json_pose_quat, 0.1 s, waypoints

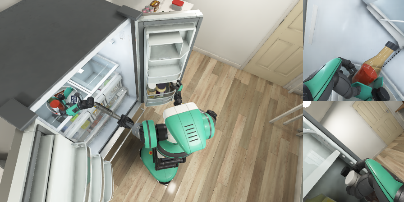R 506 -112 418, 91 40 -7, 40 -92 0, 36, tips 15 19 124, 24 70 125, 7 71 125, -10 43 56, -22 42 51. L 299 799 534, 52 74 -42, 82 -58 -1, 46, tips 14 -16 124, 24 -76 125, 6 -76 125, -10 -40 66, -22 -39 59. Base. Camera -319 283 1615, 47 -11 -87, -16 -99 4
{"right": {"position": [0.506, -0.112, 0.418], "rotation": [0.140, -0.717, -0.147, -0.667], "gripper": 0.036, "thumb": [0.015, 0.019, 0.124], "index": [0.024, 0.070, 0.125], "middle": [0.007, 0.071, 0.125], "ring": [-0.010, 0.043, 0.056], "little": [-0.022, 0.042, 0.051]}, "left": {"position": [0.299, 0.799, 0.534], "rotation": [0.250, -0.749, -0.387, -0.476], "gripper": 0.046, "thumb": [0.014, -0.016, 0.124], "index": [0.024, -0.076, 0.125], "middle": [0.006, -0.076, 0.125], "ring": [-0.010, -0.040, 0.066], "little": [-0.022, -0.039, 0.059]}, "base": [0.000, 0.000, 0.000]}

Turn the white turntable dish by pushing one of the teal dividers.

{"right": {"position": [0.508, -0.111, 0.416], "rotation": [0.140, -0.715, -0.147, -0.669], "gripper": 0.021, "thumb": [0.016, 0.035, 0.121], "index": [0.023, 0.063, 0.123], "middle": [0.006, 0.062, 0.122], "little": [-0.021, 0.040, 0.053]}, "left": {"position": [0.288, 0.826, 0.534], "rotation": [0.232, -0.765, -0.355, -0.485], "gripper": 0.045, "thumb": [0.015, -0.018, 0.124], "index": [0.023, -0.076, 0.126], "middle": [0.007, -0.077, 0.125], "ring": [-0.010, -0.041, 0.066], "little": [-0.021, -0.039, 0.058]}}
